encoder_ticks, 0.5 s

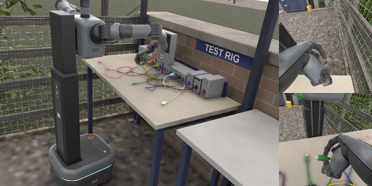R joints 85 58 -104 85 -45 89 88, 414 -168 962, -32 -34 -89, -67 74 -4, 3, tips 15 32 107, 25 57 109, 6 45 63, -14 43 57. L joints 97 110 -119 119 -87 101 44, 280 439 988, 5 47 -88, 97 19 16, 18, tips 17 -22 108, 26 -70 109, 6 -44 75, -13 -40 67. Torso joints 677. Base. Camera -771 -1588 1568, 59 70 -41, 78 -62 7
3018,2714,861,3019,1538,3066,3045,3,15,32,107,25,57,109,6,45,63,-14,43,57,3153,3304,699,3406,1060,3201,2550,18,17,-22,108,26,-70,109,6,-44,75,-13,-40,67,677,0,0,2048

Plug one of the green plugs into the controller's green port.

3065,2552,848,2891,1396,3225,2778,0,20,53,95,23,38,94,6,45,64,-13,43,57,3153,3305,699,3406,1060,3200,2549,18,18,-22,108,27,-70,109,6,-43,75,-13,-40,66,677,0,0,2048
